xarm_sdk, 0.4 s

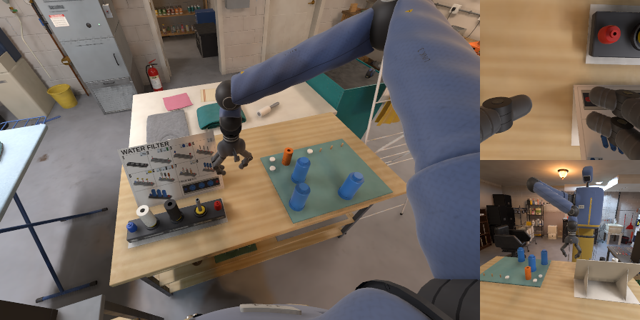R 701 -73 194, 1 1 -100, -8 100 1, 60, tips 0 -42 168, 15 41 169, -15 41 169. Head -9 48. Camera 137 -18 880, 66 -11 -74, -16 -99 0
arm.set_servo_cartesian([701.0, -72.8, 193.7, 179.4, 0.8, -175.3])
arm.set_gripper_position(336)
arm.move_thumb(0.0, -42.0, 167.8)
arm.move_index(15.2, 40.6, 169.4)
arm.move_middle(-15.2, 40.8, 169.0)
head.move(-9.2, 47.8)

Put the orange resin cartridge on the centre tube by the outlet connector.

arm.set_servo_cartesian([741.7, -167.2, 191.9, 179.9, 0.6, -175.3])
arm.set_gripper_position(335)
arm.move_thumb(0.0, -42.1, 167.7)
arm.move_index(15.2, 40.5, 169.4)
arm.move_middle(-15.2, 41.0, 169.3)
head.move(-9.1, 47.8)
